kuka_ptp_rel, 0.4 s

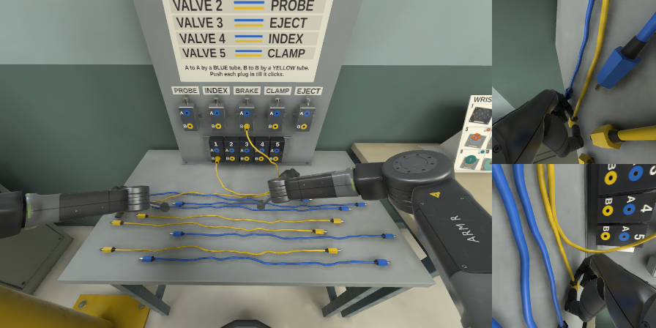R joints 91 21 -123 85 31 -76 62, 598 -206 2, 17 -70 -69, 97 23 1, 8, tips 17 31 106, 18 63 107, 6 44 74, -10 40 66, -21 39 59. L joints 91 53 -123 95 30 -82 67, 492 472 2, -21 69 -70, -96 -29 0, 8, tips 17 -30 106, 18 -63 108, 7 -44 74, -10 -40 66, -22 -39 59. Torso joints 264. Base. Head 0 38. Camera 111 1 562, 75 0 -66, 0 -100 0

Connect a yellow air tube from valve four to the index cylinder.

R: PTP_REL {A1 0.02, A2 0.02, A3 0.00, A4 0.05, A5 -0.01, A6 -0.03, A7 0.02}
R: GRIP(0.0)
R: SET_thumb({thumb_x 0.5, thumb_y 6.0, thumb_z -2.8})
R: SET_index({index_x 1.0, index_y -7.2, index_z -2.8})
R: SET_middle({middle_x 0.0, middle_y 0.0, middle_z -2.1})
R: SET_little({little_x -0.2, little_y 0.0, little_z -1.2})
L: PTP_REL {A1 0.02, A2 0.03, A3 0.00, A4 0.05, A5 -0.01, A6 -0.02, A7 0.01}
L: GRIP(5.7)
L: SET_thumb({thumb_x -0.7, thumb_y 0.6, thumb_z 0.1})
L: SET_index({index_x -0.4, index_y 1.4, index_z 0.2})
